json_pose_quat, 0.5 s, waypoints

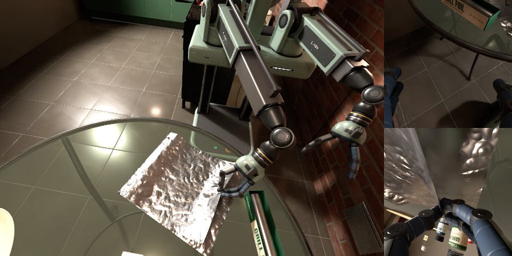R 733 -79 51, 47 -55 -69, 48 81 -32, 0, tips 0 -14 144, 12 -4 145, -12 3 145. L 594 259 111, 56 -31 -77, -54 -84 -6, 126, tips 0 75 145, 12 -74 147, -12 -74 147. Camera 975 -194 625, -65 -3 -76, -14 99 8
{"right": {"position": [0.733, -0.079, 0.051], "rotation": [0.311, 0.185, 0.900, -0.242], "gripper": 0.000, "thumb": [0.000, -0.014, 0.144], "index": [0.012, -0.004, 0.145], "middle": [-0.012, 0.003, 0.145]}, "left": {"position": [0.594, 0.259, 0.111], "rotation": [0.069, 0.899, -0.275, 0.335], "gripper": 0.126, "thumb": [0.000, 0.075, 0.145], "index": [0.012, -0.074, 0.147], "middle": [-0.012, -0.074, 0.147]}}

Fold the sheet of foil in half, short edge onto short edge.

{"right": {"position": [0.728, -0.106, 0.093], "rotation": [0.326, 0.236, 0.902, -0.160], "gripper": 0.001}, "left": {"position": [0.596, 0.156, 0.092], "rotation": [0.116, 0.859, -0.363, 0.341]}}
